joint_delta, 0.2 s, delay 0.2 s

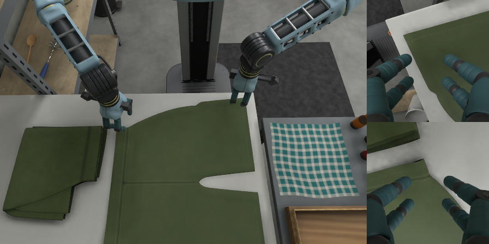R joints 109 50 -123 90 -79 73 51, 516 -324 92, -1 -1 -100, -96 27 0, 42, tips 19 -29 131, 19 29 131, -19 29 131, -19 -29 131. L joints 108 33 -119 107 -79 66 52, 440 72 99, 0 0 -100, 96 -28 0, 42, tips 19 29 131, 19 -29 131, -19 -29 131, -19 29 131. Torso joints 673. Base. Camera 845 -123 790, -41 0 -91, 2 100 0

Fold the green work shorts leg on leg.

R446458510416506471359501t500501500i500500500m500500500r500500500 L479500470509468462622500t500500500i500501500m500501500r500499500 B500500500
